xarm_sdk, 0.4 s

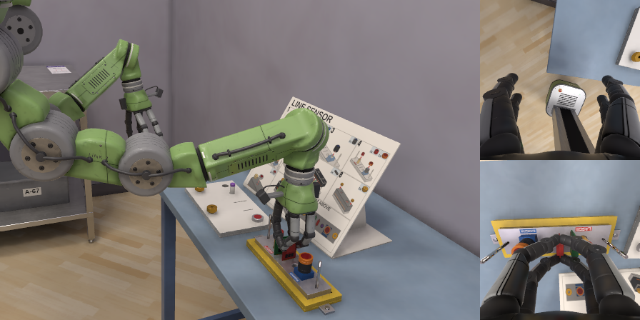R 632 -255 67, 0 1 -100, -12 99 1, 0, tips 19 -5 145, 18 6 145, -18 6 145, -18 -6 145. L 405 338 107, 19 -10 -98, 28 -95 15, 126, tips 18 74 147, 18 -74 147, -18 -74 147, -18 74 147. Base. Camera 231 -1022 598, 31 87 -38, 95 -31 6
right.set_servo_cartesian([632.5, -254.8, 66.9, 179.3, -0.2, -172.8])
right.set_gripper_position(0)
right.move_thumb(18.8, -4.9, 145.2)
right.move_index(18.4, 5.5, 145.3)
right.move_middle(-18.4, 5.5, 145.5)
right.move_ring(-18.4, -5.6, 145.4)
left.set_servo_cartesian([405.2, 337.5, 106.7, 171.1, -8.8, 18.0])
left.set_gripper_position(850)
left.move_thumb(18.4, 74.0, 146.6)
left.move_index(18.4, -74.1, 146.5)
left.move_middle(-18.4, -74.1, 146.5)
left.move_ring(-18.4, 74.1, 146.5)
base.move(0.0, 0.0, 0.0)

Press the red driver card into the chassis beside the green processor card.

right.set_servo_cartesian([632.1, -254.2, 61.9, 179.2, -0.5, -172.8])
right.move_thumb(17.8, 15.8, 133.3)
right.move_index(18.4, -25.2, 125.4)
right.move_middle(-18.4, -25.2, 124.8)
right.move_ring(-18.4, 25.2, 125.6)
left.set_servo_cartesian([405.9, 337.3, 106.5, 171.2, -8.7, 18.0])
base.move(0.2, 0.1, 0.0)
